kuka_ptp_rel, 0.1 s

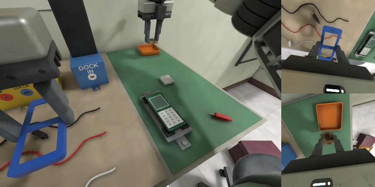R joints 109 24 -90 54 -81 102 -159, 577 -190 84, 8 2 -100, 17 -99 -1, 34. L joints 148 34 -101 126 -38 83 -86, 233 87 107, 0 0 -100, 17 -99 0, 51. Torso joints 227. Base. Head -15 44. Camera 119 -21 242, 69 -18 -70, -26 -97 0

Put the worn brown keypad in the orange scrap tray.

R: PTP_REL {A1 -1.04, A2 -3.22, A3 -0.41, A4 -7.44, A5 -0.76, A6 -0.86, A7 -4.36}
R: GRIP(20.3)
L: GRIP(35.6)
